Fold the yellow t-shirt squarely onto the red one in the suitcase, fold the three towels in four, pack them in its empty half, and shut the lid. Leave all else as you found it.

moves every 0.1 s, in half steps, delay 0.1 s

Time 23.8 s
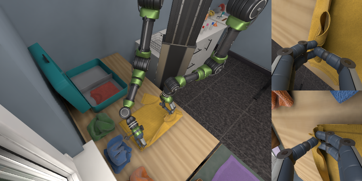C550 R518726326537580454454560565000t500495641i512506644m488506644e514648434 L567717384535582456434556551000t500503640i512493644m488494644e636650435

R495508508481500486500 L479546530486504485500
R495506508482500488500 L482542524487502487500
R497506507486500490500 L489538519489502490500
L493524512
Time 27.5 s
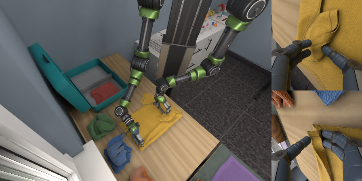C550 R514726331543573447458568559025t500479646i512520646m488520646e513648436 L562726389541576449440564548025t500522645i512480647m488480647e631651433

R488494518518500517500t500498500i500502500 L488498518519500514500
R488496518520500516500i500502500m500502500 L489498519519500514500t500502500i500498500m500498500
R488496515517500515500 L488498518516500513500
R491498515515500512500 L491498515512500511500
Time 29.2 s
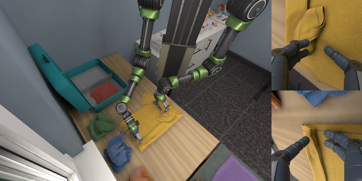C550 R510725336532586460450552569030t500476646i512523647m488523647e516650442 L558724395530587462432548556030t500524645i512477647m488477647e633651434

R469468544517500515500 L465470552515490519500
R462470551521498517500 L457472559517488522500
R458476556523498521500 L453478564519486521500
R453482559525498520500 L449484569520486520500
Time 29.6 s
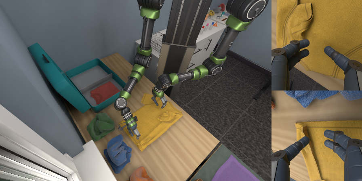C550 R504720343525592469445540573030t500476646i512523647m488523647e518650447 L551720403523593471425536555030t500524645i512477647m488477647e634651434

R452488562526498521500 L448490570521486522500
R448492563526498521500 L447494573521488522500
R449496564526496521500 L447498573521488522500
R451500563526496521500 L447500573520486520500
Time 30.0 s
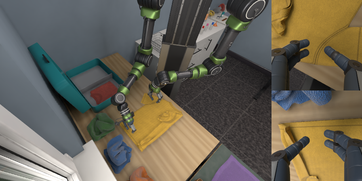C550 R496719353514597482441523577030t500476646i512523647m488523647e519651450 L542719415514598483417521553030t500524645i512477647m488477647e633651433

R451504563525496520500i500499500m500499500 L447504573520486520500i500501500m500501500
R454510561522498519500 L449510569519488518500t500499500
R456514557520500516500 L454516566518490517500
R462518551516500513500 L459518558516492513500
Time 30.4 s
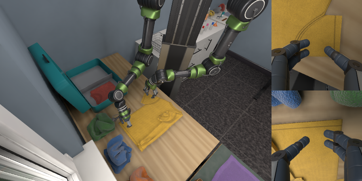C550 R488721363504600495438507578029t500476646i512522647m488522647e520651452 L534721426505600495413507548029t500524645i512478647m488478647e631651433

R468518542511500510500 L465518549511494510500
R481512529 L476512533
hold
R498502508 L498502508502500503500
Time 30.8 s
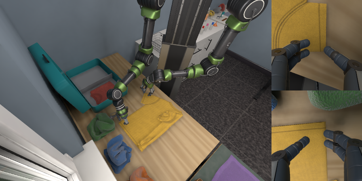C550 R484723368501600499438501578029t500476646i512522647m488522647e520651453 L529723432501600499411501546028t500523645i512478647m488478647e628651432

R499500503501500502500 L502500503
R501498502 L504500502501500502500
hold
hold
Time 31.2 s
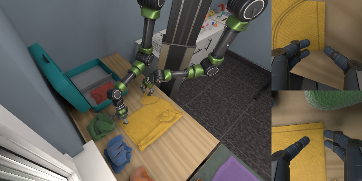C550 R483723369500600500438500578029t500476646i512522647m488522647e520651453 L529723432500600500411500546028t500523645i512478647m488478647e629651432

R503502501 L501502502
R503506498 L504506502499500498500
R504512495501500502500 L504512502
R505516492 L507518503498500497500
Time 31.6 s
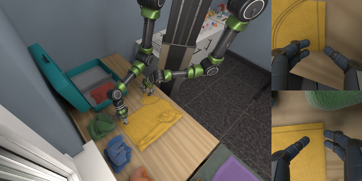C550 R484724368500600500438500578029t500476646i512522647m488522647e520651452 L529724433501600500411501546028t500523645i512478647m488478647e629651432

R505520492503500501500 L507520503
R505522492503500501500 L507522503498500497500
R506520494 L507522503
R504520495501500502500 L506522501
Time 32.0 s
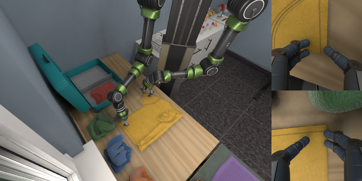C550 R484728367499600502438498578029t500476646i512522647m488522647e519650450 L530727433502600499411503546028t500523645i512478647m488478647e628651432

R502518499 L504520502
R501516502 L501514502
L501510502
hold
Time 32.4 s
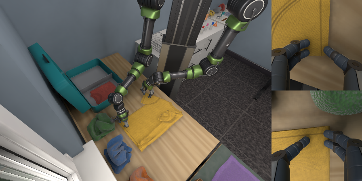C550 R484730366499600501438498578028t500477645i512522647m488522647e518650450 L530730433502600499411502546027t500522645i512478647m488478647e627651432

hold
Lt500501501
hold
Lt500502501
R503506501t500503499i500497499m500497499 L506506501t500498500i500503499m500503499
R504506499t500512496i500491497m500491497 L509506499t500490497i500510497m500509497
R507506496t500522491i500483494m500483494 L511506498t500480492i500517494m500517494
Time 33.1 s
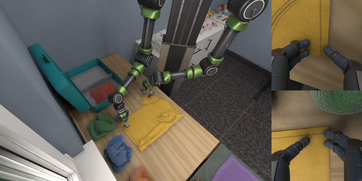C550 R485730366499600501438499578023t500480644i512520646m488520646e518650449 L530730433502600499411502546023t500520644i512480646m488480646e628651432

R507504496t500530484i500476490m500476490 L512506497t500471485i500524490m500524490
R508502495t500524487i500479492m500479492 L509502496t500475486i500521491m500521491
R508498495t500515492 L508498497t500484492i500515494m500516494
R508498495t500515493i500485494m500485494 L509498499t500484492i500515494
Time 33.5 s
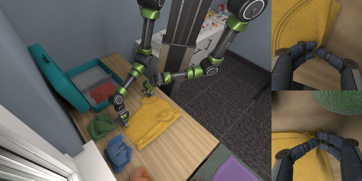C550 R485731365499600502438498578000t500496638i512507642m488508642e518650449 L531730432502600499411503546000t500505638i512493642m488492642e628651432

R507498493t500516492i500484493m500484493 L511500498t500483491i500516493m500516493
R507498493t500517491m500483492 L511500498t500481490i500517493m500517492
R507500493i500483492 L509500496t500481489i500517492m500518492
R508500495t500518490i500482492m500482492 L508500497
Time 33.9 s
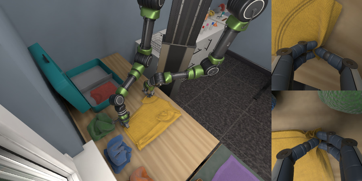C550 R486731364499600502438498578000t500497639i512508643m488508643e518650448 L533730432502600499411503546000t500505640i512493643m488492643e630651432

R507500496m500482491 L508500497t500480488i500518491m500519491
R505500497i500482491m500481491
R503500498t500519489i500481491
Li500518491
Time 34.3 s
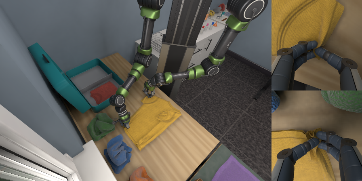C550 R487730363499600502438498578000t500497639i512507644m488507644e518650448 L533730431503600499411503546000t500505640i512493643m488493644e630651433

hold
Rt500519488m500480490
Ri500480490
hold
Rt500520488
hold
R501498502 L503496501
R501496502 L502492499
R501492502 L503486498
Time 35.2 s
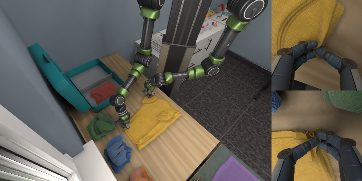C550 R487730363499600502438498578000t500497640i512507644m488507644e518650448 L534730431503600499411503546000t500505640i512493644m488493644e631651433

R501488502m500479489 L503480498
R501484502t500520487 L503476498
R501482502i500480489 L503474498m500519490
R501482502 L503474498
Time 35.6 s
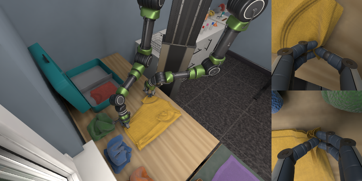C550 R487728363499600502438498578000t500497640i512507644m488507644e518650449 L534727430502600499411503546000t500505640i512493644m488493644e632651433

R501482502 L503476498
R501482502 L503476498
R499482503 L503476498
R499484503 L502478499
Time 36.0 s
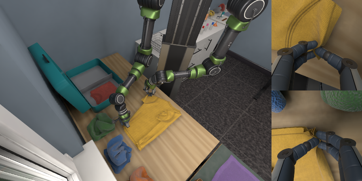C550 R487726363499600502438498578000t500497640i512507644m488507644e518650449 L534723430502600499411503546000t500505640i512493644m488493644e633651433

R502488503 L502482499
hold
hold
hold
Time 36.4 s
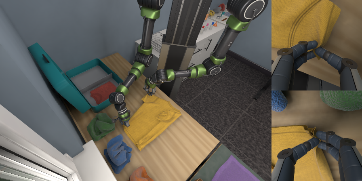C550 R487724363499600502438498578000t500497640i512507644m488507644e519650450 L534721429502600499411503546000t500505640i512493644m488493644e633651433

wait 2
R502496499501500502500 L507490496502500503500
R505492497505500504500 L511480488506502506500
R506490494507500507500 L518472481512502511500
R509490492510500508500 L521466474514502515500
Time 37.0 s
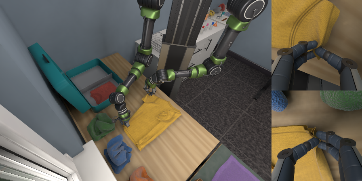C550 R487724363498600503438496578000t500497640i512507644m488507644e519650449 L535719428501600501411501546000t500505640i512493644m488493644e635651433

R511490491511500510500 L525464469515502516500
R511490491514500510500 L527464465515502516500
R510492489515500512500 L531466463516502513500
R511492488516500513500 L533468462516504513500
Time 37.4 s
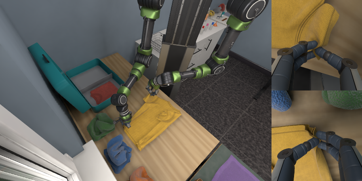C550 R488723361493599510438488578000t500497640i512507644m488507644e518650446 L538714423492599509412489547000t500505640i512494644m488493644e640650436

R511494488516500513500 L534472461515504512500
R511494488516500513500 L535476458513504513500
R511496488515500512500 L536482457513502513500
R512498490515500512500 L536486457515502512500
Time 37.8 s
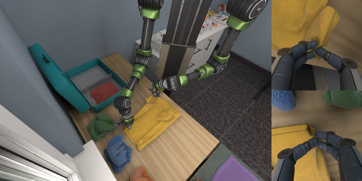C550 R490722360486597518439477576000t500497640i512507644m488507644e517650442 L543709417486597518414479547000t500505640i512494644m488493644e642650439

R511498488515500512500 L538490456516502513500
R514500488515500512500 L537494454515502512500
R511500488515500512500 L538500456513502513500
R513500487515500512500 L537506454513502513500
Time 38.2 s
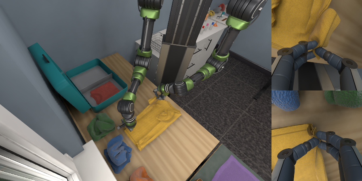C550 R491722358480594526441467574000t500497640i512507644m488507644e517649437 L549708410479594526417469546000t500505640i512494644m488493644e641650442

R511502488515500512500 L538510456513502513500
R511502488516500513500 L538514456516504513500
R511504488516500513500 L536520457516504513500
R511504488516500513500 L535524458516504513500
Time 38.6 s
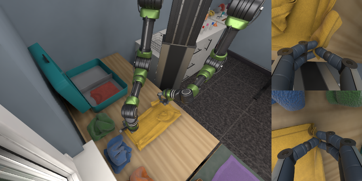C550 R493722356473590534444457570000t500497640i512507644m488507644e517647431 L555709403473590534420459544000t500505640i512494643m488493644e637650442

R511508488515500512500 L533528459513502513500
R511508488515500512500 L533532462513502513500
R512510490516500513500 L530536466513502513500
R512510490516500513500 L528540470516502513500
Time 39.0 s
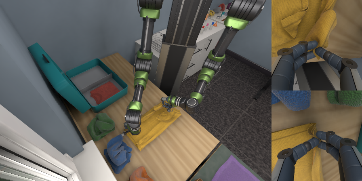C550 R494724354467585542447447566000t500497640i512507644m488507644e517645424 L560714396467585542424450541000t500505640i512494643m488493644e632651437

R511510491516500513500 L525542472516502513500
R509510492516500513500 L521542474514504515500
R507508493513498513500 L517540479513504513500
R507508493511498510500 L515536486509502511500i500518491
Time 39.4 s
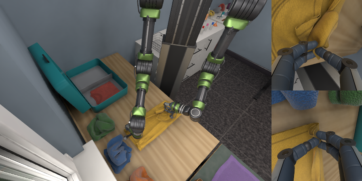C550 R496725352461578549452437561000t500497640i512507644m488507644e518642416 L564720392461578549429440538000t500505640i512494643m488493644e628651429

L509524492506500506500
hold
Lt500479487
hold
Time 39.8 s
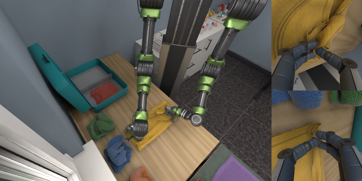C550 R496726351458574552453433558000t500497640i512507644m488507644e518641413 L565724390458574552432436536000t500505640i512494644m488493644e627650425

hold
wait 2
R500500500
hold
hold
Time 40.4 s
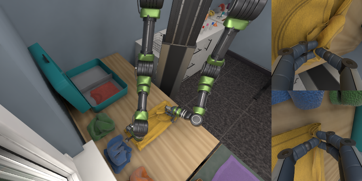C550 R496726351458575552453433558000t500497640i512507644m488507644e518641413 L565724390458574552431437536000t500505640i512494644m488493644e627650425

hold
R499500503495500496500t500519488i500481490m500481490 L499498503499500498500t500479488
R499500503490500492500t500517490i500482491m500482491 L499498503496500498500t500481490i500516492m500517492
R499500503480502484500t500512494i500487494m500487494 L499496506492500495500t500486494i500512495m500513495
R499498503474502479500t500498501i500499499m500499499 L497496507490500492500t500489495i500510496m500511496
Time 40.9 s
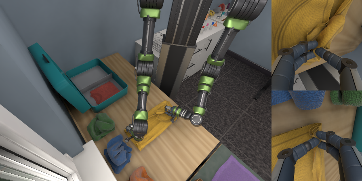C550 R496727351460577550452436560000t500497640i512507644m488507644e518642416 L565724390459575551431437536000t500505641i512494644m488493644e627650426

R498498504469500475500t500488505i500507502m500507502 L498496508489500490500t500494497i500506497m500506497
R498500504465500473500t500486505i500509502m500509502 L497496507488500489500t500504502i500497500m500498500
R498500504465500473500t500485505i500510502m500510502 L498496504486500490500t500513504i500490502m500491502
R498500504465500473500t500493502i500506501m500506501 L498496504485500488500m500491502
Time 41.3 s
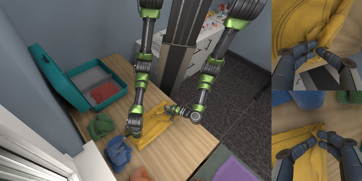C550 R496727351472589536444454569010t500486645i512513646m488513646e517646427 L564724391463580547428444540000t500507642i512492645m488491645e629651430

R499500503465500473500 L499496503482500488500t500513503i500489502m500489502
R499500503465500473500 L499496503482500488500t500506501i500494501m500494501
R501500502465500473500i500501500m500501500 L501496502481500486500t500505500i500495500m500495500
R502500499466500474500 L503496501484500487500i500497500m500497500
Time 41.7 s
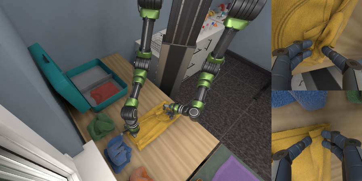C550 R497727351486597518439477576019t500481646i512517647m488517647e516649436 L564723391469587539424452545022t500520645i512481647m488481647e631651434

R507500493472500480500 L506496494484500487500t500502500
R513500487481500486500 L509496492485500488500
R519500478488500493500 L510494486486500490500
R523500473492500495500 L512494482486500490500i500499500m500499500
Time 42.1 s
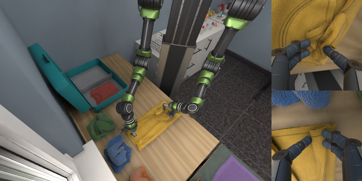C550 R498728349497600504438495578020t500481646i512518647m488518647e516649439 L565723390475592531421462549026t500522645i512479647m488479647e632651436

R525498472495500496500 L514494481486500490500
R525498472 L514494481486500490500
R524494475496500498500 L514492481486500490500
R521492477496500498500t500498500i500501500m500501500 L514490481486500490500
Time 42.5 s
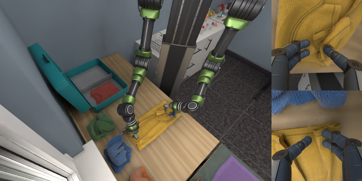C550 R502728344499600502438498578020t500481646i512518647m488518647e516649437 L567722387480595524419470551027t500522645i512478647m488478647e632651437

R517486482 L516484480488498489500
R512480485t500497500i500502500m500502500 L515480478487496487500
R511476491i500502500m500502500 L513476480488496489500
R507474493i500502500m500502500 L512476478488496489500
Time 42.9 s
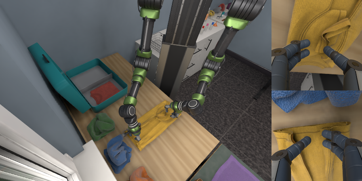C550 R504726341500600500438500578023t500479646i512519647m488519647e516648436 L570720383486597517417479552027t500522645i512478647m488478647e633650438

R507476496 L511478481489496490500
R505478497 L509480485490496492500
L506486491
L504492495
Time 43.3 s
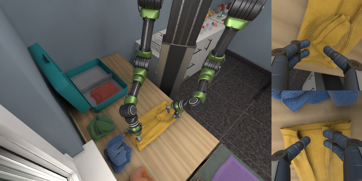C550 R505722340500600500438500578026t500478646i512521647m488521647e517649436 L571717380491599512415486551027t500522645i512478647m488478647e633650439

R501496502 L502496499
hold
hold
hold
R503492498500494500500 L495494484497494499500
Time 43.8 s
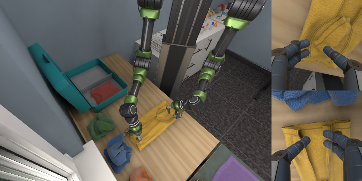C550 R505722340500600500438500578026t500478646i512521647m488521647e517649436 L572716379491599511415487551027t500522645i512478647m488478647e633650439

R506488494500488500500 L490488466496486498500
R510480489500478500500 L484482446492474498500
R511478488500472500500 L481478434489464498500
R513474487499468498500 L480476425487458499500
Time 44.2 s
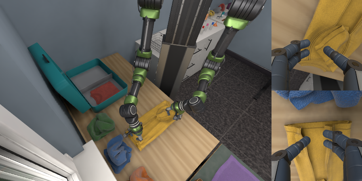C550 R506719339500600500431500572026t500478646i512521647m488521647e516648434 L569714372491599507410489542027t500522645i512478647m488478647e632651436

R515472486499466498500 L478474419486454497500
R515470486500464500500 L474474417486454497500
R516472485500464500500 L473476415488454496500
R517474482500462500500 L469480413492454498500
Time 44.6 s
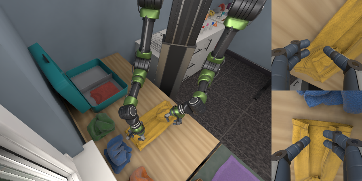C550 R508715336500600500418500557026t500478646i512521647m488521647e515647430 L566710359493600498402493519027t500522645i512478647m488478647e630651432

R518478481500462500500 L468484411496454498500
R520482482502462499500 L467488409501454497500
R521484481502462499500 L467492409503452498500
R521486481500462500500 L465494410503452498500
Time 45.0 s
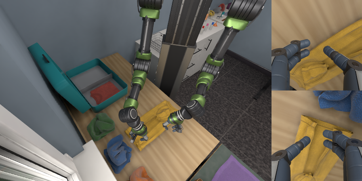C550 R511712333500600500408500539026t500478646i512521647m488521647e515645424 L560708344495600496400495493027t500522645i512478647m488478647e624650422

R521486481500460500500 L465494410503452498500
R521486481500460500500 L465494410503454498500
R522486483500462500500t500499500i500501500m500501500 L465494410503454498500
R523486480500462500500 L465494410503454498500
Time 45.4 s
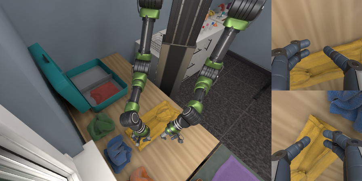C550 R515710330500600500402500519026t500478646i512521647m488521647e514642417 L555708329498600498405497468027t500522645i512478647m488478647e617647411

R521486481500462500500 L465494410503452498500
R521486481500462500500 L466494415502452499500
R521488484502462499500 L468494418502454499500
R519488485502468499500 L472494428502460499500
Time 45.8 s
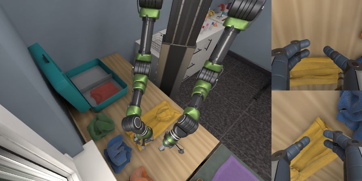C550 R518709326500600500400500498028t500477646i512522647m488522647e515639411 L549707315499600500417499444027t500522645i512478647m488478647e610642399

R516488487500474500500 L477494439502468499500
R510492493500484500500 L485496459
L491496479499490498500
hold
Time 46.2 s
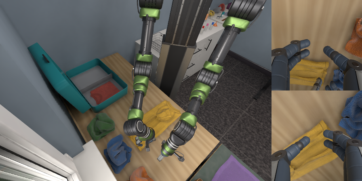C550 R520707325500600500401500486028t500477646i512522647m488522647e515637407 L546707307500600501426500433027t500522645i512478647m488478647e605638392

hold
hold
hold
B499501495
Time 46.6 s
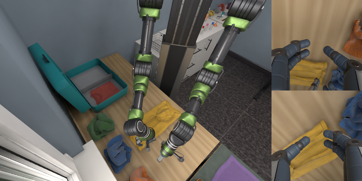C550 R520707325500600500401500486028t500477646i512522647m488522647e515637407 L546707307500600500426500433027t500522645i512478647m488478647e604637392

B496504482
B492509464
B488513448
B486515438
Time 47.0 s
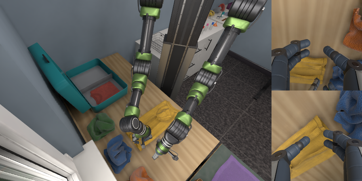C550 R511708332500600501400500495028t500477646i512522647m488522647e514637415 L536707312500600500420500440027t500522645i512478647m488478647e602638392

B486515436
B487514442
L501500499 B490511454
B494507472
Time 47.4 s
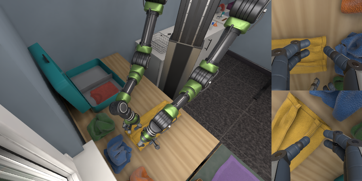C550 R498707350500600500401500511028t500477646i512522647m488522647e513637430 L519707326500600500412500453027t500522645i512478647m488478647e596637393

hold
hold
hold
hold
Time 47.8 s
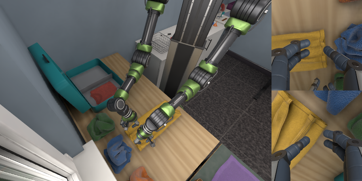C550 R496708351500600501401500513028t500477646i512522647m488522647e513637431 L517707327500600500411500455027t500522645i512478647m488478647e596637393

hold
hold
hold
hold
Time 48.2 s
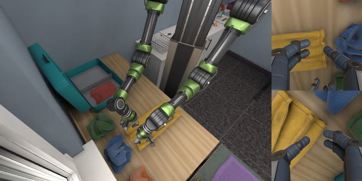C550 R496707351500600500401500513028t500477646i512522647m488522647e513637432 L517707327500600500411500455027t500522645i512478647m488478647e596637393

hold
hold
hold
hold
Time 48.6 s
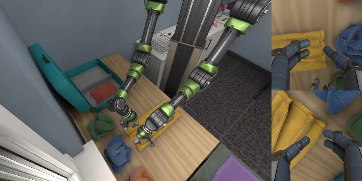C550 R496707351500600500401500513028t500477646i512522647m488522647e513637432 L517707327500600500411500455027t500522645i512478647m488478647e596637393

hold
R502508501e498506496 L502508501e497506497
R502522501e498520496 L502522501e495520496
R502536501e498536496 L502536501e497536497
R502540501e498542496 L502540501e497542497
R502530501e498532496 L502530501e497532497
